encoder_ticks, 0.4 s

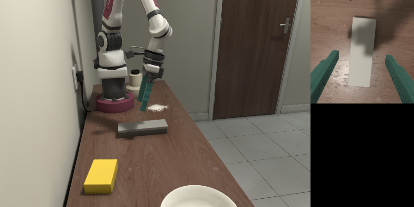R joints 59 19 126 -34 51 -56, 92 -268 115, -28 -1 -96, 0 100 -1, 80. Camera 15 -1018 420, 15 91 -38, 99 -17 -1
2719,2267,3487,1660,2633,1406,80

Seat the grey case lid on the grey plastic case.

2722,2230,3473,1657,2696,1361,80
